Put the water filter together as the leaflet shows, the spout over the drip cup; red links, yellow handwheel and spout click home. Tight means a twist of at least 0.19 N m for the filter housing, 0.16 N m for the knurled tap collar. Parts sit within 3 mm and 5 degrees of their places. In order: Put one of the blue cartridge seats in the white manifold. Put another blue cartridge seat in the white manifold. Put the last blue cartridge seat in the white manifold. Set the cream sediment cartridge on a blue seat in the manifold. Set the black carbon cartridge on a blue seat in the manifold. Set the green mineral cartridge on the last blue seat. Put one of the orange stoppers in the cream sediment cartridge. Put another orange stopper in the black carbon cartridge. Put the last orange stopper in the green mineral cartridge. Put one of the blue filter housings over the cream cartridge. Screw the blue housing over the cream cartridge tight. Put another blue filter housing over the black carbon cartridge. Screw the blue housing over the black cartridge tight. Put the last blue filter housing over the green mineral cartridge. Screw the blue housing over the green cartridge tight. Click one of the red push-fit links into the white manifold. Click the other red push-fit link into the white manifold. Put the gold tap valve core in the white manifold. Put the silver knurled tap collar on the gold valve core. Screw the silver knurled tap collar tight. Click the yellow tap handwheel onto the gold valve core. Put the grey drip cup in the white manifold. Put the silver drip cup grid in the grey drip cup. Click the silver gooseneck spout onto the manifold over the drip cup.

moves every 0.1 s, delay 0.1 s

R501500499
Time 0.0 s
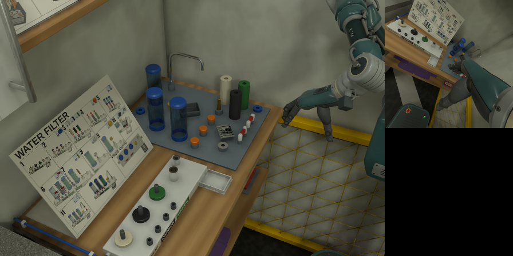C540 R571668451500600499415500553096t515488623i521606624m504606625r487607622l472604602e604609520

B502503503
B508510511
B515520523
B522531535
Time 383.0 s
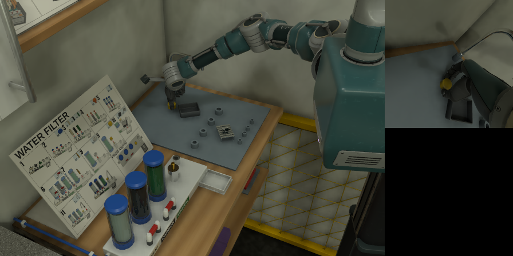C540 R476733572500600500494500600027t515523625i524566626m506566626r491540566l479539559e549641535

Rt502526492i498489496m499489495r500500497l500500497
Rt504536486i498484494m499484493r500500497
Rt504534487r500500497l501500497
Ri498482494m500483493r500500497l501501498
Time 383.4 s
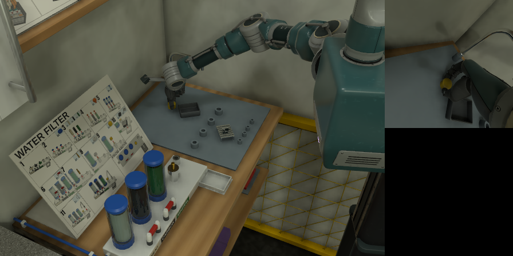C540 R476733572500600500494500600023t515527624i524565625m506565625r490540563l479539556e549641535

Rr500500497l501501498
Rr500500497l500500498
hold
Rt504534486r500501497l500500498
hold
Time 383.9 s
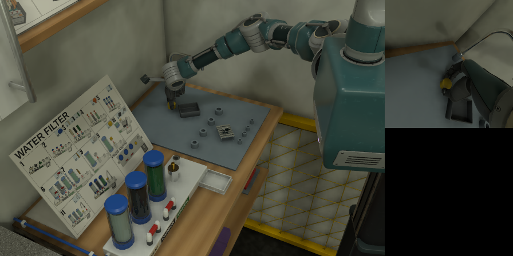C540 R476733572500600500494500600023t515526624i525564625m507565625r490540559l479540554e549641535

R501498499
Ri496483494r499501499l500501499
hold
hold
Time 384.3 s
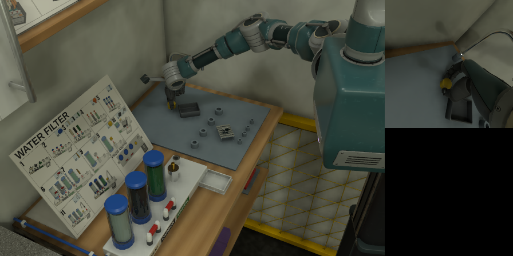C540 R476733572500600500494500600023t515527624i524565625m507565625r490541557l478541552e549641535

R502488498r500501499l500501499
R502477494500499500500e507486507
R502472480500494500500
R503475464499489500500
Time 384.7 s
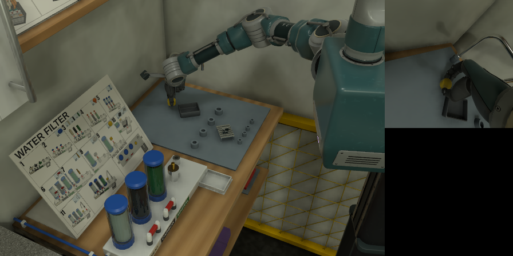C540 R476725568500600500491500600023t515527624i524565625m506565625r490542556l478542551e552636538

R503480453499485500500
R503485449500483500500
R503489446500482500500
R503489446500483500500e506494503
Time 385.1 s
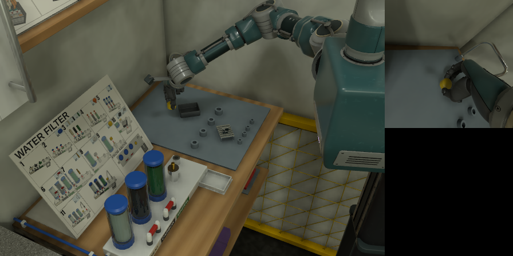C540 R477719551500600500471500596023t515527624i524565625m506565625r490542556l478542551e558633540

R504488447499483500500e503494502
R503488447499482500500e501496501
R504489447500482500500
R504489446500483500500
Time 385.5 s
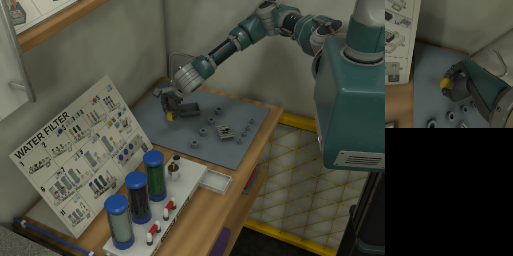C540 R478714526500600500445499583023t515527624i524565625m506565625r490542556l478542551e559631541

R503489446499483500500
R503489446500482500500
R503488447500482500500
R504488447500483500500e487501496
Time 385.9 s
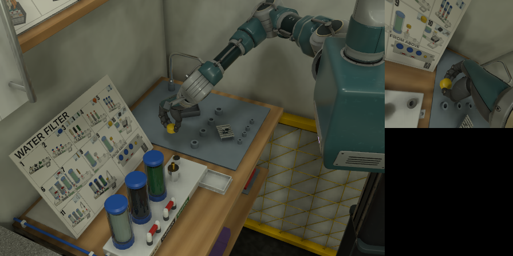C540 R480709504500600500426499567023t515527624i524565625m506565625r490542556l478542551e556632540

R503488447500483500500e483501494
R503489447500483500500e483504493
R503489448499483499500e482504492
R504491452499484499500e482504491
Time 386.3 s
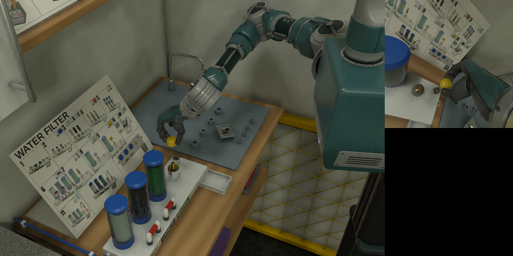C540 R481705482500600500411500546023t515527624i524565625m506565625r490542556l478542551e549634537

R503498463500487500500
R502506474500491500500
R501510486
R501510495
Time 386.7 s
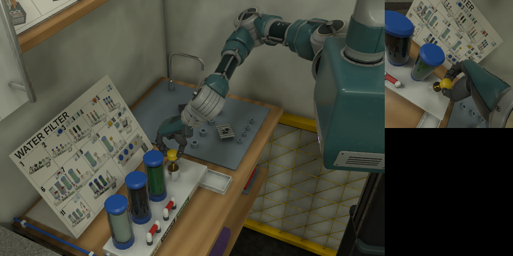C540 R481705471500600500406500534023t515527624i524565625m506565625r490542556l478542551e544636534

R501506499
hold
R501500499
hold
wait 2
